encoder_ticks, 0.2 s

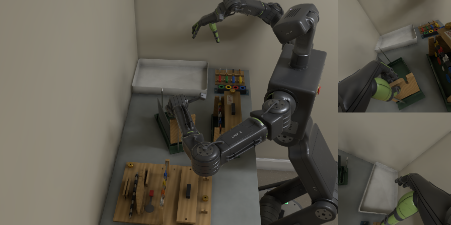R joints 88 58 -58 117 -109 96 -129, 470 -247 330, 0 0 -100, 100 1 0, 96, tips 15 -12 123, 21 106 124, 4 106 125, -13 107 122, -28 104 102. L joints 82 62 -85 116 94 -51 6, 422 151 170, -15 -14 -98, -65 76 0, 5, tips 15 -37 124, 24 -57 125, 6 -57 125, -10 -42 56, -22 -42 51. Torso joints 448. Base. Camera -61 1376 1390, 30 -68 -67, -92 -40 -1
3046,2712,1384,3375,813,3136,584,96,15,-12,123,21,106,124,4,106,125,-13,107,122,-28,104,102,2978,2757,1077,3371,3115,1464,2112,5,15,-37,124,24,-57,125,6,-57,125,-10,-42,56,-22,-42,51,448,0,0,2048

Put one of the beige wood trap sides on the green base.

3046,2713,1384,3375,812,3136,584,96,15,-12,123,21,106,124,4,106,125,-13,107,122,-28,104,102,2975,2757,1076,3370,3114,1466,2110,0,17,-56,117,22,-48,122,6,-49,120,-10,-42,56,-21,-41,51,448,0,0,2048
